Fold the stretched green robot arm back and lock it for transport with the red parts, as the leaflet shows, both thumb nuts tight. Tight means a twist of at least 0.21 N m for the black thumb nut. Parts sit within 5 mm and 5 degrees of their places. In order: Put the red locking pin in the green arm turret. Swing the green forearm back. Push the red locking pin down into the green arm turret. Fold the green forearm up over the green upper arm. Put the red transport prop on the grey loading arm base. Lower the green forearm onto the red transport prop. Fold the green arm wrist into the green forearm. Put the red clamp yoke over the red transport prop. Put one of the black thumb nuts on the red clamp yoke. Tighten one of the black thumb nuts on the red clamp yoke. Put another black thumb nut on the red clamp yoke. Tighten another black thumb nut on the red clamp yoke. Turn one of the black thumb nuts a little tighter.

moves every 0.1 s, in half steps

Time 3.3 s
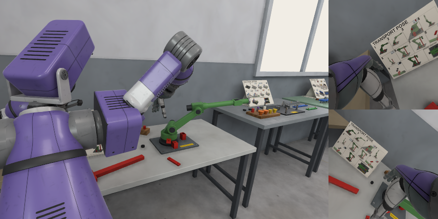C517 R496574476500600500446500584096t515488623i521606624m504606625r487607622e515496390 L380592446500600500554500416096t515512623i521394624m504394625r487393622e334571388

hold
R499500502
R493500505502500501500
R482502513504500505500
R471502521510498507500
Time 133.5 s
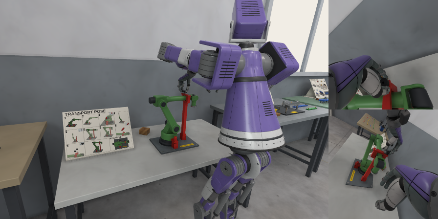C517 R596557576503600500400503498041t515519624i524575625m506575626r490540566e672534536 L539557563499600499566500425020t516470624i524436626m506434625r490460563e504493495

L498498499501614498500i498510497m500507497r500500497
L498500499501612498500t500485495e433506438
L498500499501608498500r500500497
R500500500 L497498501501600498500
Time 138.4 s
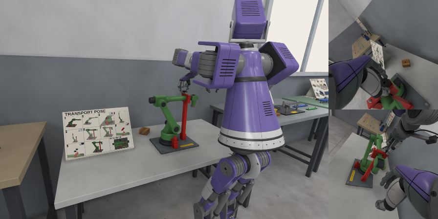C517 R596557576503600500400503498041t515519624i524575625m506575626r490540566e671534536 L539556563500600500598500518023t515473625i524435626m506435625r490460566e524499506

L500500500502564501500t500497499i499504499m499500500e455468478
L498500499500584500500t500490497i499506498m500501499r500500499
L498500499498596499500t500484495i499509497m500503498r500500497
L500502500498606499500t501482495i499510497m500506498
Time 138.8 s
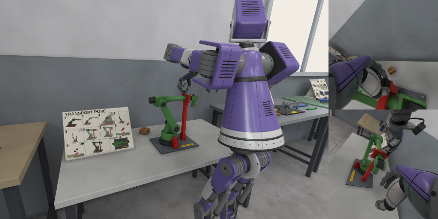C517 R596557576503600500400503498041t515519624i524575625m506575626r490540566e671533536 L538557563500600499590500457021t515471624i524435626m506436624r490460564e512494500

L500500500500610500500i498511497m500506498r500500497
L499500497501612498500r500500497
L499500497501614498500e420500433
L498500499499614497500r500500497
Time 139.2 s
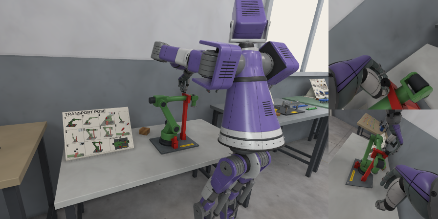C517 R596557576503600500400503498041t515519624i524575625m506575626r490540566e671534536 L538557563499600500540500408020t515470624i524435626m506436624r490460561e495493488

L500500500498610499500
L500502500501600498500r500499497e463512463
L500502500501586498500
L498500499499580497500
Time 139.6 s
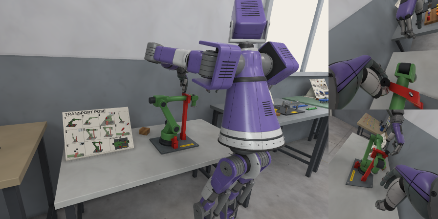C517 R596557576503600500400503498041t515519624i524575625m506575626r490540566e671534536 L538557563499600500463500407020t514470624i524434626m506436625r490459557e487495480

L499500502499578497500r500499499
L500500500498578499500e505566512
L500500500500580500500e519582524
L498502499498588499500i498513496r500499499
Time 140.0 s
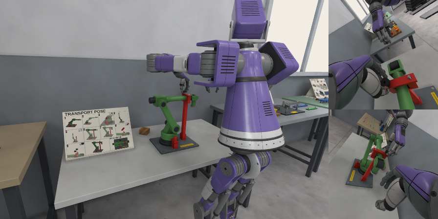C517 R596557576503600500400503498041t515519624i524575625m506575626r490540566e671534536 L538557563500600500419500441020t514470624i524434626m506436625r490458557e488507482

L498502499500584500500
L503500499501554498500
L503500499500522500500
hold
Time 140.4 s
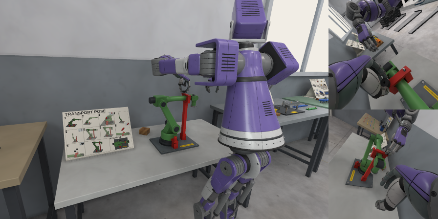C517 R596557576503600500400503498041t515519624i524575625m506575626r490540566e671534536 L538557563501600500404501470020t514471624i524435626m506436625r490457556e495512488

hold
L501500498500498500500t502489497i499508498m500504498
L500500500500494500500t501497499i500502499m500501499
L500500500499484502500t500501500i500499500m500499500
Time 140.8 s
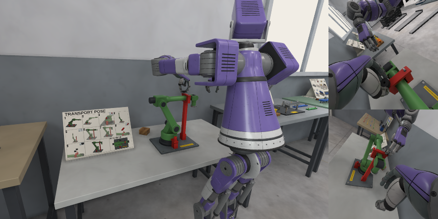C517 R596557576503600500400503498041t515519624i524575625m506575626r490540566e671534536 L538557563501600500405501468022t513472624i524435626m506436624r490457556e495512488

L499500497501472503500t500501500i500498500m500498500
L498500499502450501500t501501500i500498500m500498500
L498500499500428500500t501502500i500497500m500498500
L500500500500418500500t501505500i500495500m500495500r500501502
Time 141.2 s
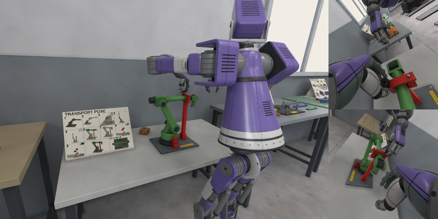C517 R596557576503600500400503498041t515519624i524575625m506575626r490540566e671534536 L538557563499600500425499434027t514474624i524431626m506433624r490457556e489510483

L503500499501414498500t501504500m500496501r500501505
L503500499501410498500i500498500r500503506
L503500499501408498500r500502506
L502500501500406500500r500501505
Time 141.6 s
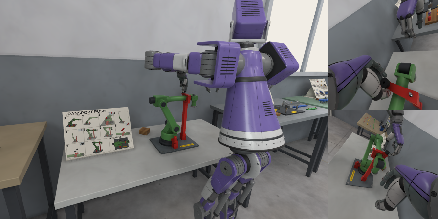C517 R596557576503600500400503498041t515519624i524575625m506575626r490540566e671534536 L538557563500600500479500402033t515477624i524428626m506429625r490460563e486504479

L502500501500398500500r500500504
L501498503500390500500
L501498503502384501500
L501500503499384502500e575498569
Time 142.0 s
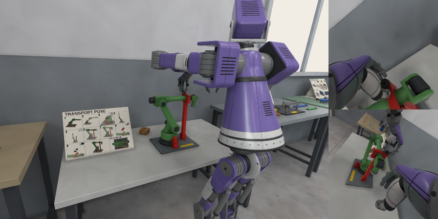C517 R596557576503600500400503498041t515519624i524575625m506575626r490540566e671534536 L538557563501600500555500416033t515477624i524429626m506429625r490460566e494503488

L502500501499382502500
L500500500499384502500e591496564
L503502499497388501500e594472554
L501500498497396501500e596456546
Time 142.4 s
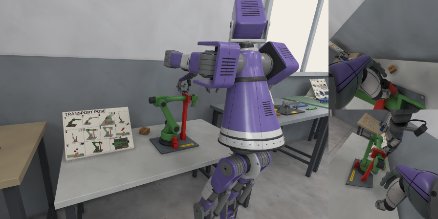C517 R596557576503600500400503498041t515519624i524575625m506575626r490540566e671534536 L538557563501600500598499481033t515477624i524429626m506429625r490460566e512502501

L500498500499404502500
L500498500499416502500
L501502498498448499500
L501500498500478500500
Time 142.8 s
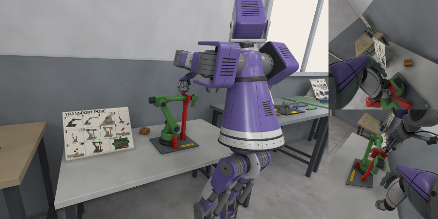C517 R596557576503600500400503498041t515519624i524575625m506575626r490540566e671534536 L538557563500600500596500529033t515477624i524429626m506429625r490460566e526501506

hold
hold
L500500500500504500500t500498500i500504500m500502500
L499500502500506500500t500495500i500507500m500505500
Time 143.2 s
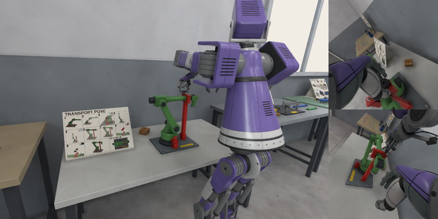C517 R596557576503600500400503498041t515519624i524575625m506575626r490540566e671533536 L538557563500600500596500529031t515476624i524431626m506430625r490460566e526501506

L499500502500512500500m500505500
L500500500500522500500t500496500i500506500m500505500
L500500500500544500500t501500500i500502500m500501500e468472488
L500500500500564500500t501494499i499504499m500503499r500500499e456458481
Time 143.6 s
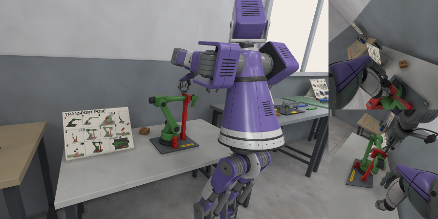C517 R596557576503600500400503498041t515519624i524575625m506575626r490540566e671534536 L538557563500600500600500507024t515474624i524436626m506435626r490460566e522499505

L501500498500582500500t501487497i499506498m500505498r500500497
L501500498498596499500t500483495i499508497m500507497
L498498499498606499500i499508497r500500497
L498498499500614500500t500484495i498510497m500508497r500500497
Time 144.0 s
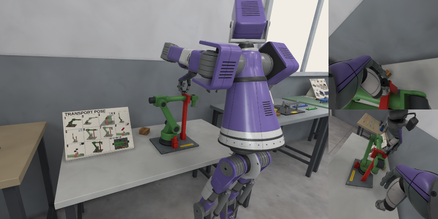C517 R596557576503600500400503498041t515519624i524575625m506575626r490540566e671534536 L538557563499600499580500440020t516471624i524436625m506436625r490460562e508493498

L499498497501612498500
L498498499501614498500r500500497e422500434
L498500499501612498500r500499497
L498500499501608498500
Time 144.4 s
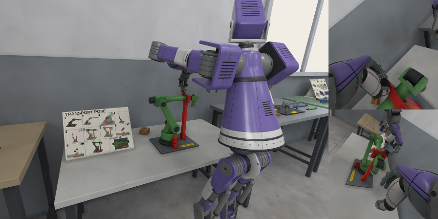C517 R596557576503600500400503498041t515519624i524575625m506575626r490540566e671534536 L538557563499600500512500401020t516471624i524436626m507436625r490459559e492493485

L498500499499598497500
L497498501499588497500t499485495r500499498e480512478
L499500502501580498500
L497500501501580498500
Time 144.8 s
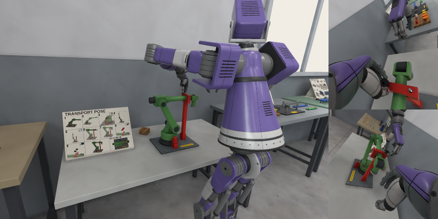C517 R596557576503600500400503498041t515519624i524575625m506575626r490540566e671534536 L538557563499600500450500413020t515471624i524437625m507436625r490458556e487496480

L496498503500582500500i499510497r500499499
L498498504500582500500e520566526
L498498504498588499500
L499500502499582497500
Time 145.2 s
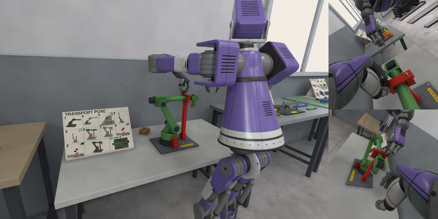C517 R596557576503600500400503498041t515519624i524575625m506575626r490540566e671534536 L538557563499600500410500456020t515471624i524437625m507436625r490457556e490508484

L502498501499552497500
hold
hold
hold
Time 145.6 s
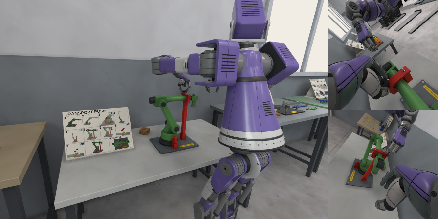C517 R596557576503600500400503498041t515519624i524575625m506575626r490540566e671534536 L538557563500600500405500470020t514471624i524437625m507436625r490457556e495510488

hold
Lt501484495m499508497
hold
L500496500
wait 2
L500496500500498500500t501489497i499506498m500505498
L500496500500494500500t500497500i500501500m500501500
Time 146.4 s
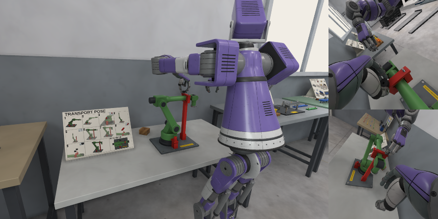C517 R596557576503600500400503498041t515519624i524575625m506575626r490540566e671534536 L538557563500600500405500469020t514471624i524437625m506436625r490457556e495510488

L500496500500486500500t500501500i500499500m500499500
L500496500500474500500t500501500i500498500m500499500
L498500499500450500500t500502500i500498500m500498500
L499502497500430500500t500502500i500498500m500498500
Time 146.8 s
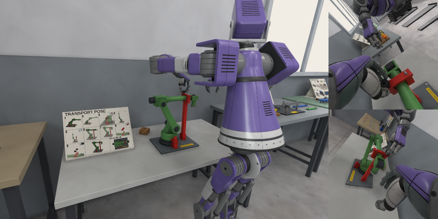C517 R596557576503600500400503498041t515519624i524575625m506575626r490540566e671534536 L538557563500600500413500451024t514474624i525435626m506434625r490457556e491509485

L501500498500418500500t501504500i500494500m500495500r500501502e467462464
L503498499500416500500t501503500i499495500m500496500r500501505
L503500499500416500500r500502508
L503500499501412498500e501476498
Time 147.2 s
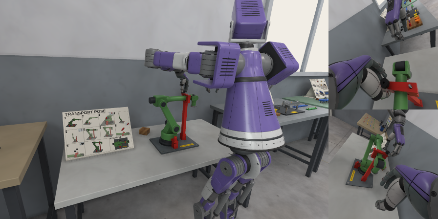C517 R596557576503600500400503498041t515519624i524575625m506575626r490540566e671534536 L538557563499600500455499411033t515477624i524430626m506429626r490459561e486501480

L500500500501412498500r500501505
L500500500500402500500
L501500503500392500500
L503498504500384500500r500500501e560492561
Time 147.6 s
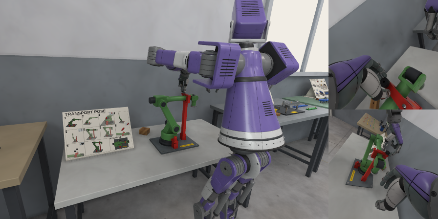C517 R596557576503600500400503498041t515519624i524575625m506575626r490540566e671534536 L538557563500600500522500402033t515477624i524430626m506429626r490460565e491499484

L501498503499384502500
L500500500499382502500e584500569
L500502500499382502500
L500500500499388502500e590508557
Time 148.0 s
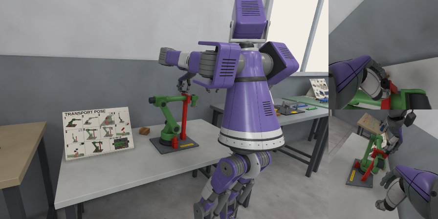C517 R596557576504600500400504498041t515519624i524575625m506575626r490540566e671534536 L538557563501600501587500451033t515477624i524430626m506429626r490460566e507499497

L503500499497394501500e590498548
L501500498497402501500
L501500498497414501500
L501500498497440501500
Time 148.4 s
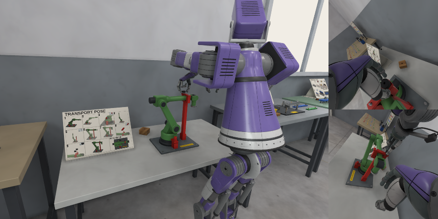C517 R596557576503600500400503498041t515519624i524575625m506575626r490540566e671534536 L538556563500600500598500519033t515477624i524430626m506429626r490460566e523501505

L503502499500474500500
hold
hold
hold
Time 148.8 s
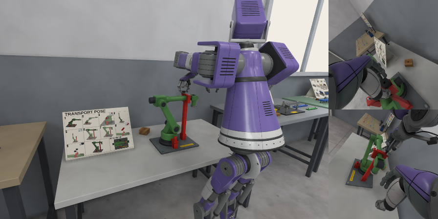C517 R596557576503600500400503498041t515519624i524575625m506575626r490540566e671534536 L539557563500600500595500530033t515477624i524430626m506429626r490460566e526502506

hold
hold
L498502499
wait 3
L502500501500502500500t500497500i500505500m500504500
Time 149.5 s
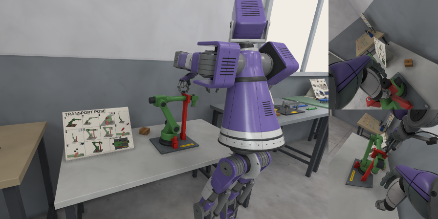C517 R596557576503600500400503498041t515519624i524575625m506575626r490540566e671534536 L538557563500600500595500530033t515477624i524430626m506429626r490460566e526503506

L500500500500504500500t500496500i500506500m500505500
L500500500500512500500t500496501i500506500m500506500
L500498500500524500500t500496500i500505499m500506499e485484494
L500498500500544500500t500495500i500502500m500504500e473466488
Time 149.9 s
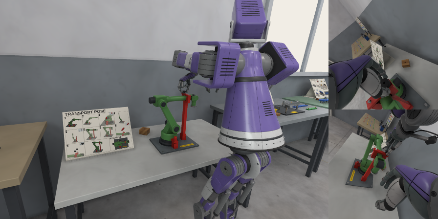C517 R596557576503600500400503498041t515519624i524575625m506575626r490540566e671534536 L538557563500600500598500518023t515474625i524435626m506436625r490460566e524501506

L500498500500564500500t500496499i500503499m500501499
L499500497498582499500t500491498i499506499m500503499r500500498e438466472
L499500497498594499500t501485495i499509497m500506497r500500497
L499500497500604500500t501483495i498510497m500507497
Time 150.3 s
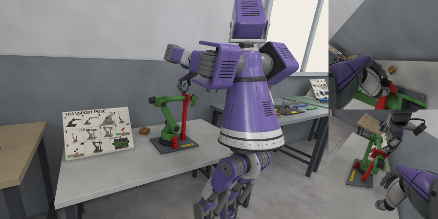C517 R596557576503600500400503498041t515519624i524575625m506575626r490540566e671534536 L538557563500600499595500467021t516472624i524436626m506436625r490460564e512495500

L500500500500614500500r500500497
L500500500501614498500t501483495i498511497m500508497r500500497
L500500500501612498500
L498500499501612498500r500500497e433508438
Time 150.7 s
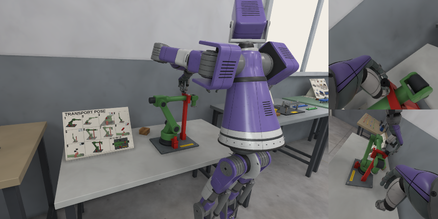C517 R596557576503600500400503498041t515519624i524575625m506575626r490540566e671534536 L538557563499600500531500405020t516472624i524436626m506437625r490460561e495494488

L498500499500612500500
L498500499499600497500r500499497
L498500499499590497500
L500500500501582498500
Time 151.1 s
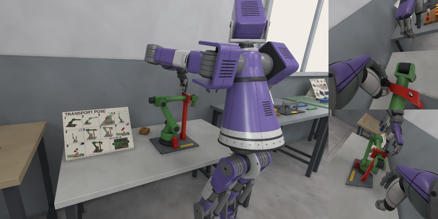C517 R596557576503600500400503498041t515519624i524575625m506575626r490540566e671534536 L538557563499600500463500407020t515471624i524436626m506437625r490459557e487497480

L499500502500582500500t501483495r500499499
L499500502498582499500e509554516
L499500502498586499500e522566527
L497500501499590497500r500499499
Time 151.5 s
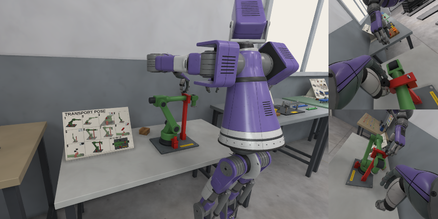C517 R596557576503600500400503498041t515519624i524575625m506575626r490540566e671534536 L538557563500600500417500444020t515472624i524436626m506437625r490458557e489507483

L500500500501578498500
L500500500500548500500
hold
hold
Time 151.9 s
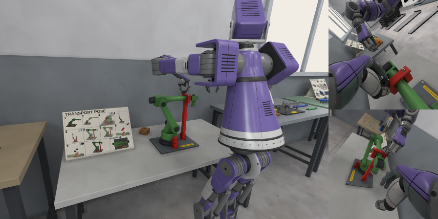C517 R596557576503600500400503498041t515519624i524575625m506575626r490540566e671534537 L538557563500600500404500470020t515472624i524437626m506437625r490457556e495511489

L500500500
hold
Lt501489497i499506498m500504498
L500500500502498501500t500498500i500501500m500501500
L500500500502492501500t500501500i500499500m500499500
L500500500500482500500t500501500i500498500m500498500
